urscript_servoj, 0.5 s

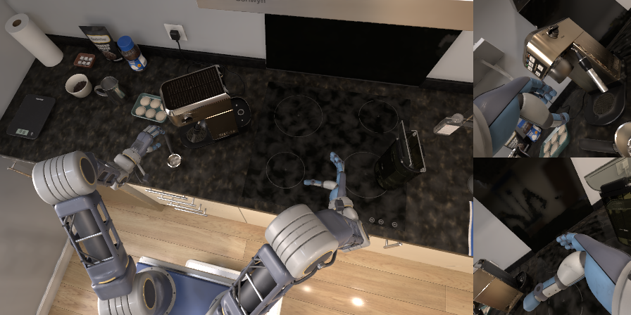R joints 26 38 -20 122 112 82 -62, 674 -294 241, 49 86 -12, 85 -50 -15, 81, tips 13 -23 95, 18 103 95, 4 106 94, -10 106 91. L joints 26 42 -8 124 127 71 -164, 711 277 144, 60 -18 -78, -75 22 -63, 40, tips 13 -14 104, 18 -66 105, 4 -69 105, -10 -67 102. Torso joints 657. Camera 356 -219 1095, 33 19 -93, 23 -97 -12
servoj([0.4608, 0.6584, -0.3519, 2.1363, 1.9617, 1.4295, -1.0833]) # right
rq_move(0) # right
set_thumb([0.013, -0.023, 0.095]) # right
set_index([0.018, 0.103, 0.095]) # right
set_middle([0.004, 0.106, 0.094]) # right
set_ring([-0.010, 0.106, 0.091]) # right
servoj([0.4584, 0.7339, -0.1451, 2.1570, 2.2206, 1.2359, -2.8664]) # left
rq_move(127) # left
set_thumb([0.013, -0.014, 0.104]) # left
set_index([0.018, -0.066, 0.105]) # left
set_middle([0.004, -0.069, 0.105]) # left
set_ring([-0.010, -0.067, 0.102]) # left
set_torso([0.657])

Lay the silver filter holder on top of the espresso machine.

servoj([0.6636, 0.7663, -0.3772, 2.0951, 2.0996, 1.5728, -1.1267]) # right
set_thumb([0.013, -0.022, 0.097]) # right
set_index([0.018, 0.101, 0.097]) # right
set_middle([0.004, 0.103, 0.096]) # right
set_ring([-0.010, 0.105, 0.094]) # right
servoj([0.2147, 0.6495, -0.2344, 2.3235, 2.6895, 1.0582, -2.8955]) # left
rq_move(163) # left
set_thumb([0.012, -0.019, 0.104]) # left
set_index([0.018, -0.060, 0.105]) # left
set_middle([0.004, -0.061, 0.105]) # left
set_ring([-0.010, -0.061, 0.102]) # left
